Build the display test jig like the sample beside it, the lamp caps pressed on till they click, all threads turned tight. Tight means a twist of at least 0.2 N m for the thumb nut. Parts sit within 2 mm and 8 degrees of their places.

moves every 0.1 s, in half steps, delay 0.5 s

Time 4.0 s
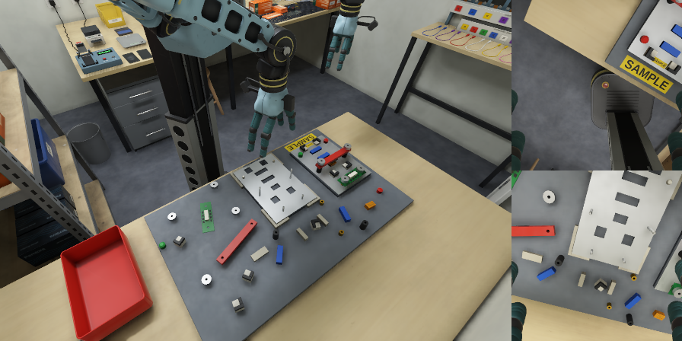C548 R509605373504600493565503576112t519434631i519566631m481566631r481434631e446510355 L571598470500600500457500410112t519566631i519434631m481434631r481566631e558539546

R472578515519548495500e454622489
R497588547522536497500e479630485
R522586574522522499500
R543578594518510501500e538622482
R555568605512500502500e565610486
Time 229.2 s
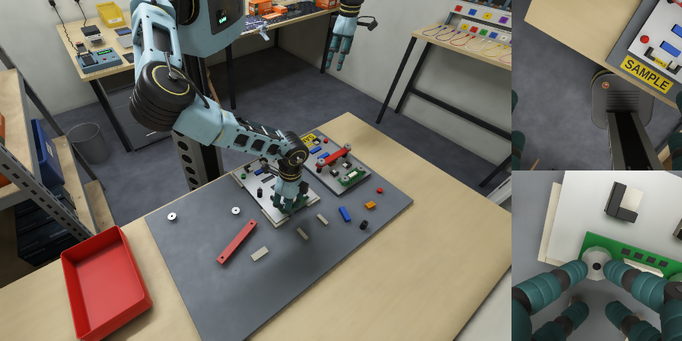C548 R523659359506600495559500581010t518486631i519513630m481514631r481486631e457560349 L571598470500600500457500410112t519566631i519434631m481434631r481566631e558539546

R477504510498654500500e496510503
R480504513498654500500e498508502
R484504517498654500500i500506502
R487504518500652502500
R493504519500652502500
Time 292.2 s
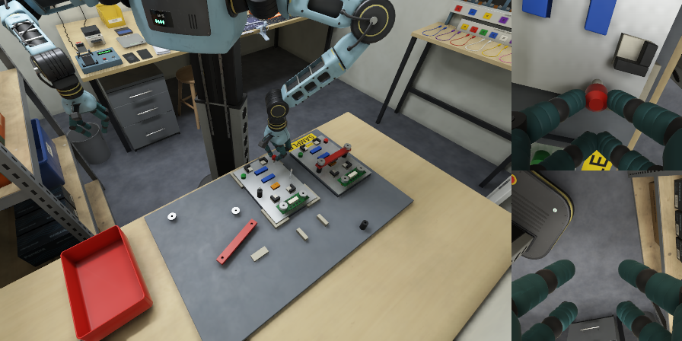C548 R368629416497600509407500464031t519477631i519524631m481524631r481477631e324555469 L518662418506600507424500565012t518514630i519485630m481495630r481506630e568553418

L498500502498500500500
L498502502496500501500
L498506502
L498508502
L500510500
L500510500
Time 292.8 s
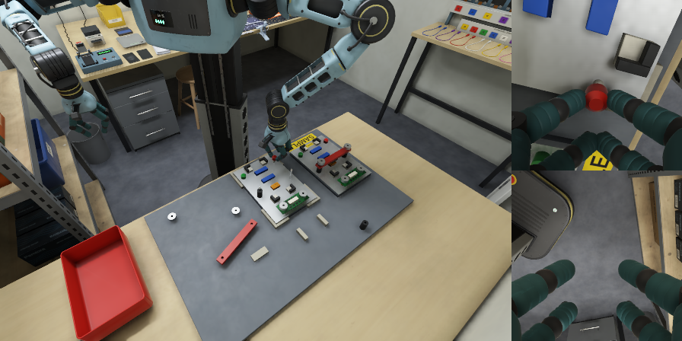C548 R368629416497600509407500464031t519477631i519524631m481524631r481477631e324555469 L518663418506600507424500565012t518514630i519485630m481495630r481506630e568553418

L500510502
L500510502
L500508502
L500506502
hold
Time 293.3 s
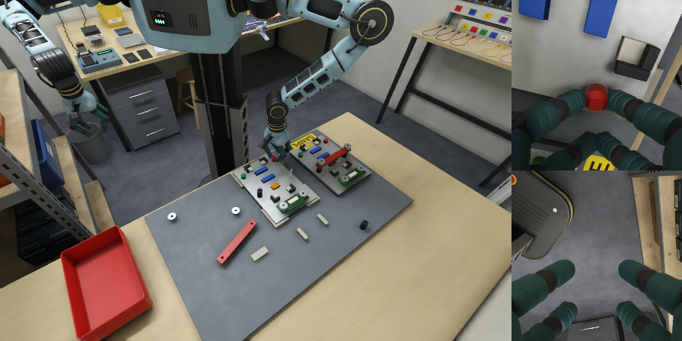C548 R368629416497600509407500464031t519477631i519524631m481524631r481477631e324555469 L518664418506600505424501565012t518514630i519485630m481495630r481506630e568554417

hold
Lt500493497i500512495m500509495r500490495
L500500502t500498500i500504499m500503499r500497499
Lt500501500i500499500m500499500r500501500
L500498502t500503500i500497500m500497500r500503500
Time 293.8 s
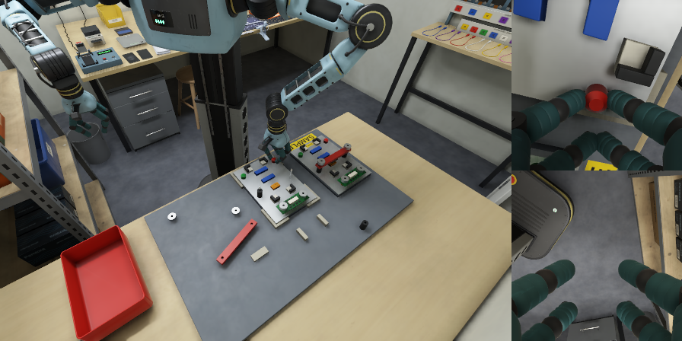C548 R368629416497600509407500464031t519477631i519524631m481524631r481477631e324555469 L518666418506600505424501565012t518514630i519485630m481495630r481506630e567556416

L502496502t500505500i500495500m500495500r500505500
L502490500t500507500i500494500m500489500r500511500
L500484500t500504500i500496500m500489501r500511501
L500478502t500496500i500504500m500502501r500497501
L500478502t500496501i500504501m500503501r500497501
L500480502
L498486502t500496500i500504500m500505500r500495500
L500492502t500494500i500505500m500505500r500495500
L500496502502500500500i500506500m500505500r500495500
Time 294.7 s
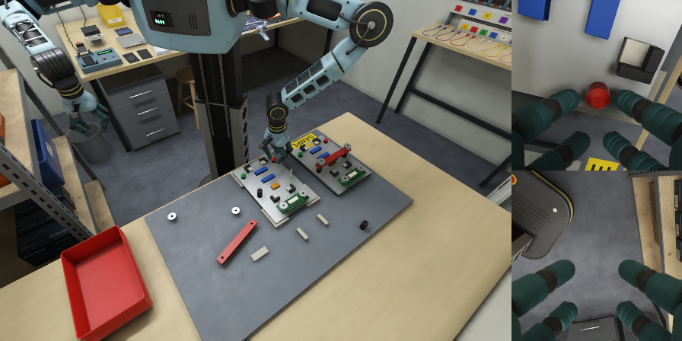C548 R369629416497600509407500464031t519477631i519524631m481524631r481477631e324555469 L518665418506600505424501565026t518521631i519479631m481485630r481515630e567555417

L500500502t500495500i500505500m500505500r500495500
L500502502t500495500i500505500m500504500r500496500
L500506502t500495500i500506500
L500510502t500495500
L500514502t500496500i500505500
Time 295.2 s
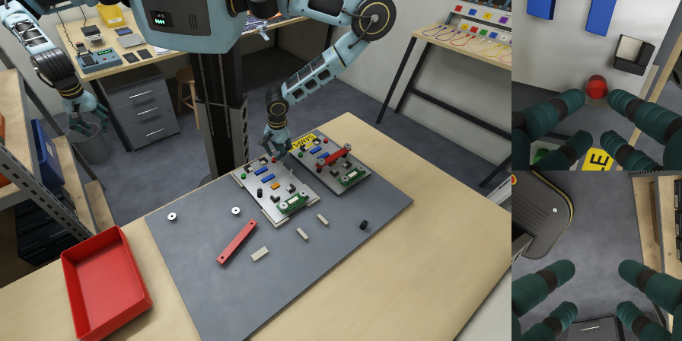C548 R368629416497600509407500464031t519477631i519524631m481524631r481477631e324555469 L518661418506600505424501565014t518514631i519484631m481490631r481510631e568552419

L500518502t500496498i500506497m500509496r500491496
L502520502t500494497i500509496m500512495r500488495
L502526500
L504530499t500495498
L504530499
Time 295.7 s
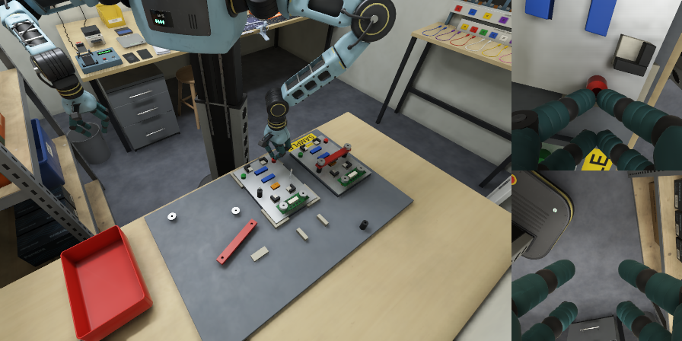C548 R368629416497600509407500464031t519477631i519524631m481524631r481477631e324555469 L518662418506600506424500565000t518507631i519492631m481493632r481507632e568553418

hold
hold
L503502495502500500500
hold
hold
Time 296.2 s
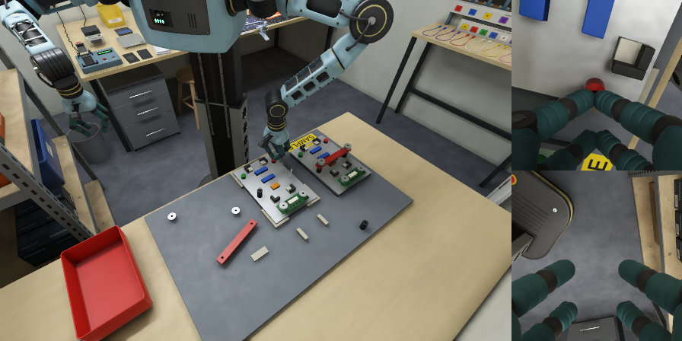C548 R368629416497600508407500464031t519477631i519524631m481524631r481477631e324555469 L517663418505600505424501565000t518505630i519491631m481494632r481506632e568554418

hold
hold
L500502500
L500500502500500500500m500510495r500490495
L502498502m500509495r500491495
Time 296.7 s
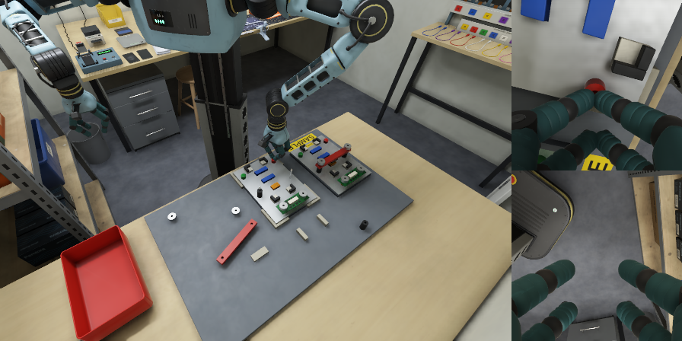C548 R368629416497600508407500464031t519477631i519524631m481524631r481477631e324556469 L517663418505600504424501565000t518505630i519492631m481494632r481506632e568554418

L502492502m500510495r500490495
R500500502 L504472499
L514452488500498500500t500496498i500507497m500509496
L538440462500496500500t500503500i500500499m500501498r500499498
L564446433500492500500t500512501i500490500m500490500r500510500
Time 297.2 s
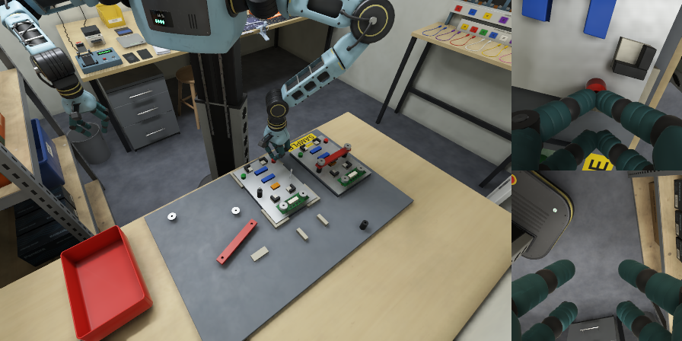C548 R368629416497600508407500464031t519477631i519524631m481524631r481477631e324555469 L517663418505600505424501565000t518505630i519493631m481494632r481506632e568553418

L590464403500490500500t500516501i500486501m500485500r500516500
L607482384500488500500i500487500m500486500
L616492374500486500500
L619496370500486500500
L619496372500484498500i500498500
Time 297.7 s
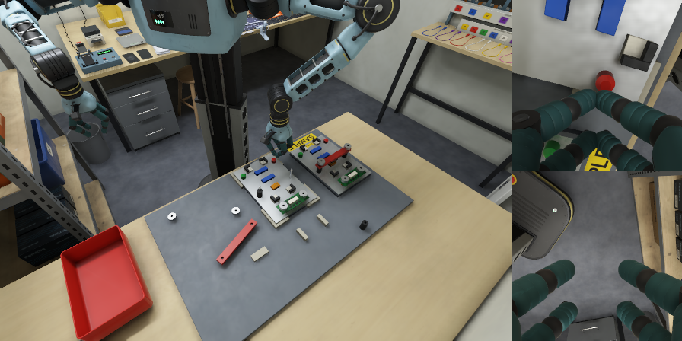C548 R368629416497600509407500464031t519477631i519524631m481524631r481477631e324555469 L520656416505600505423500564000t518506630i519493631m481494631r481506631e570547423

L619498372500486498500
L618498374500486498500
L618498372500486498500
L616498374500486498500
L609504382498486498500
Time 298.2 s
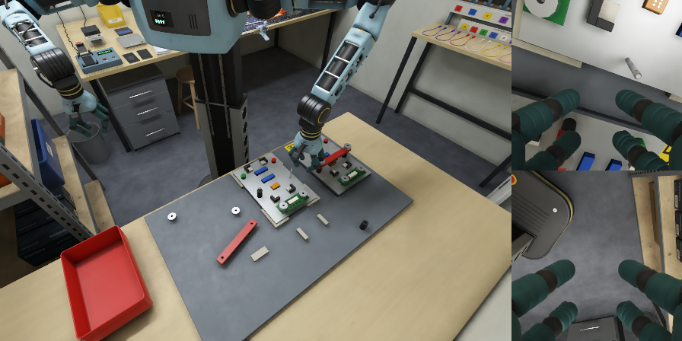C548 R368629416497600509407500464031t519477631i519524631m481524631r481477631e324555469 L542652393504600507418500558026t518522631i519480631m481479631r481521632e572540429

L590520403498490498500
L566532429500492498500e452556429
L538534462
L518526483
hold
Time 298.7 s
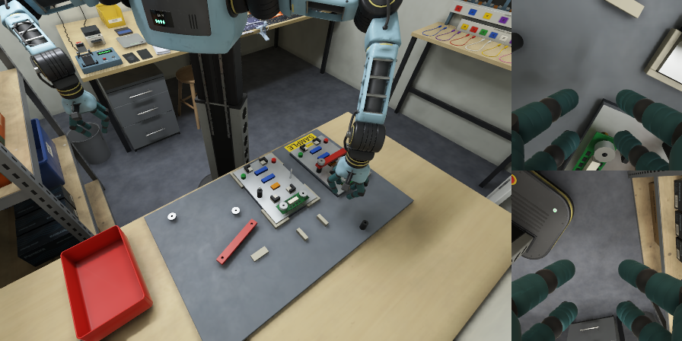C548 R369629416497600508407500464031t519477631i519524631m481524631r481477631e324555469 L568652366504600508413499549027t518522631i519479631m481479631r481522632e569547419

hold
L498502502498500498500
L498500502
hold
hold
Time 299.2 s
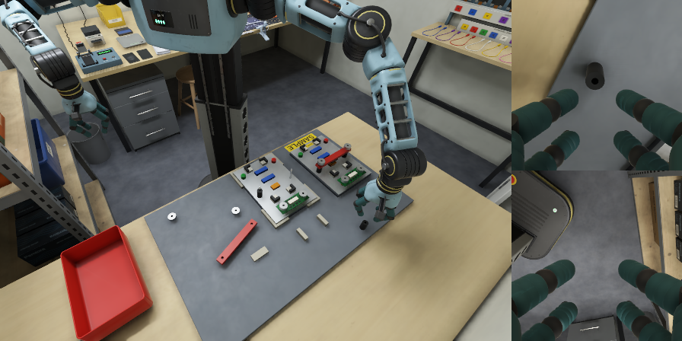C548 R369629416497600509407500464031t519477631i519524631m481524631r481477631e324555469 L581657352503600509410499543027t518522631i519479631m481478631r481522632e562557407

L501508504
L501520504
L498532502
L498540500t500495500i500503500m500503500r500495500
L498538502t500494500i500505500m500505500r500494500
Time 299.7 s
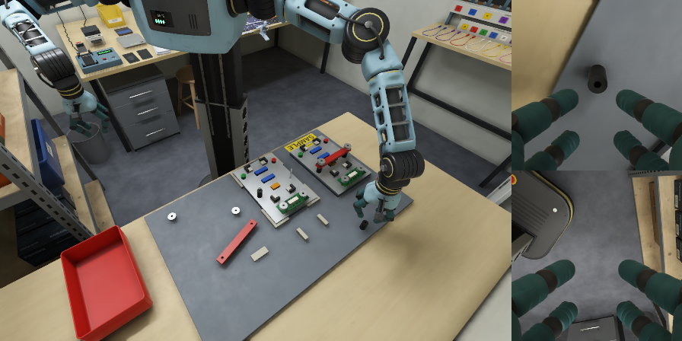C548 R369629416497600509407500464031t519477631i519524631m481524631r481477631e324555469 L581658351504600508410500543027t518522631i519479631m481478631r481522632e561558406

L498528502t500494500
L499516504t500494499i500505500m500505500r500494499
Lt500494500i500505500m500505500r500494500
Lt500494500i500505500m500505500r500494500
L500500502t501500500i500499500m500505500r500495500
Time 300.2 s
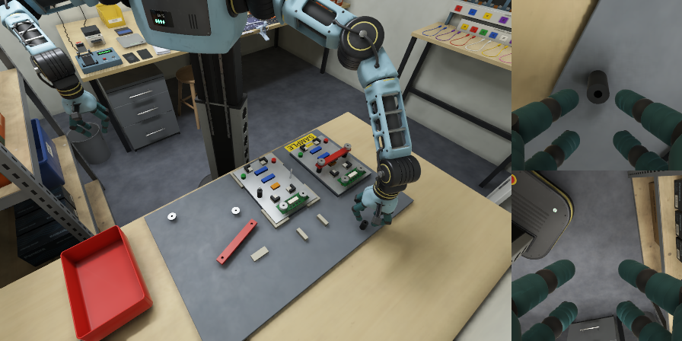C548 R369629416497600509407500464031t519477631i519524631m481524631r481477631e324555469 L582664351504600508410500543024t518520631i519480631m481479631r481520632e559561405

Lt500501499m500505500r500494500
Li500500499m500505500r500494500
Lm500505500r500494500
Lm500505500
Lt500499500i500502500m500502500r500498499
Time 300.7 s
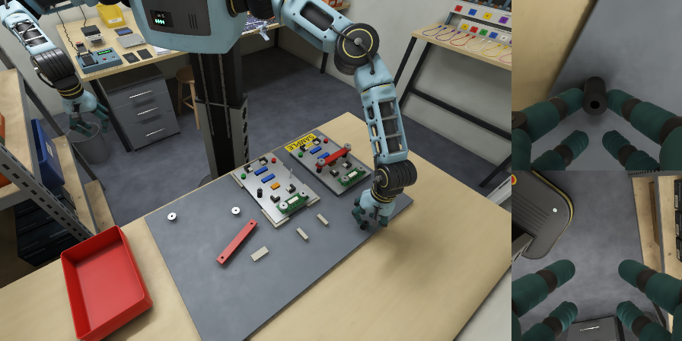C548 R369629416497600509407500464031t519477631i519524631m481524631r481477631e324555469 L581666352504600508410500543013t518513632i519484632m481487631r481512631e557564403

Lt500494498i500509497m500508496r500491495
Lt500489496i500516494m500515492r500484491
Lt500487494i500519491m500518489r500481489
hold
Li500519492
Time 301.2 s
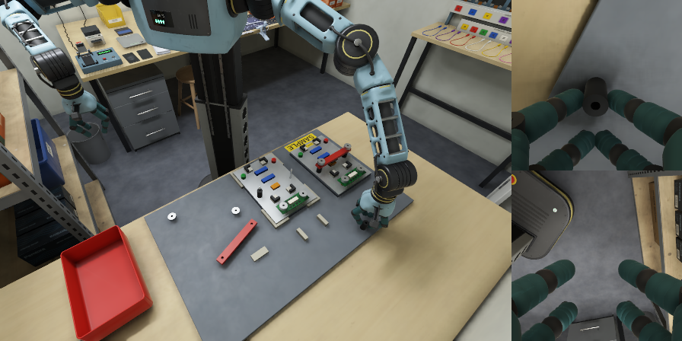C548 R369629416497600509407500464031t519477631i519524631m481524631r481477631e324555469 L582667352504600508410500543015t518515631i519483631m481492632r481506632e557564403

Lt500489496m500517491
Lr500482490
L499496504
hold
hold
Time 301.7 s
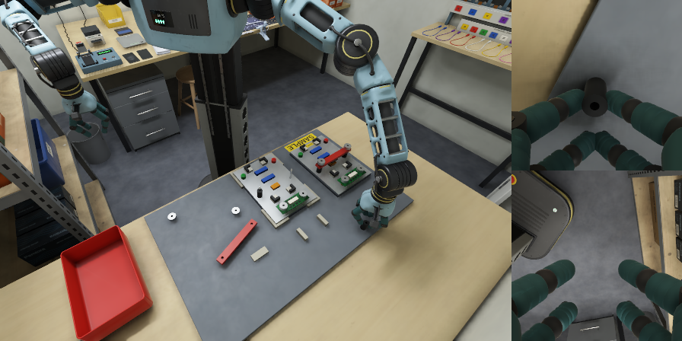C548 R369629416497600509407500464031t519477631i519524631m481524631r481477631e324555469 L582667352504600508410500543011t518512630i519485630m481494630r481504630e557564403

hold
L496482503
L493462507
L477428524
L455402546
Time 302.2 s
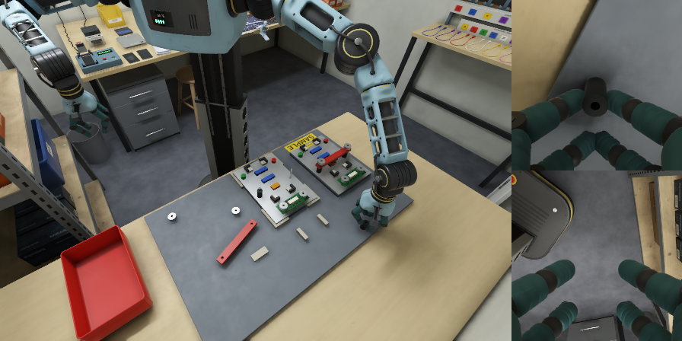C548 R369629416497600509407500464031t519477631i519524631m481524631r481477631e324555469 L582667352504600508410500544011t518513630i519485631m481494630r481504630e557564403

L423400577
L397414603
L379444618
L370472626
L368490626
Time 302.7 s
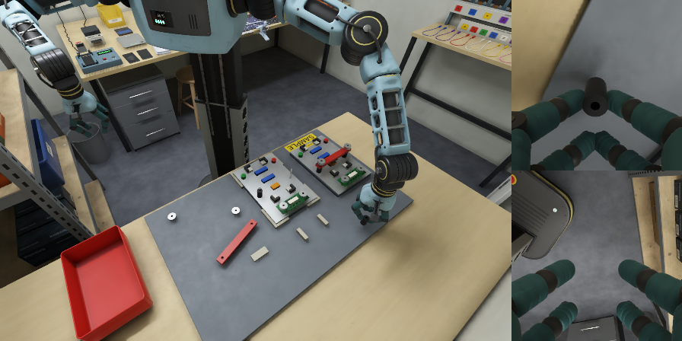C548 R369629416497600509407500464031t519477631i519524631m481524631r481477631e324555469 L580659353504600508410500543011t518513630i519485631m481493630r481504630e561559406

L368498626e510478541
L374500625
L383500616
L407510592
L437520563
